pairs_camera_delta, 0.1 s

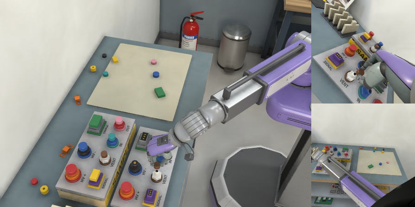R 7 210 1151, -1 69 73, -100 -3 1, 1, tips 15 33 122, 16 65 123, 7 33 70, -8 29 64, -17 31 57. Base. Camera 1086, 1 -69 -72

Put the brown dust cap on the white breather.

position x=+1 y=+12 z=+7 rotation rx=-0.2 ry=+0.0 rz=-0.1 grip=-1 thumb thumb_x=+2 thumb_y=+13 thumb_z=-5 index index_x=+2 index_y=-13 index_z=-3 middle middle_x=+0 middle_y=+0 middle_z=+0 ring ring_x=+0 ring_y=+0 ring_z=+0 little little_x=+1 little_y=+0 little_z=+0 | base forward=+0 left=+0 turn_left=+0.0
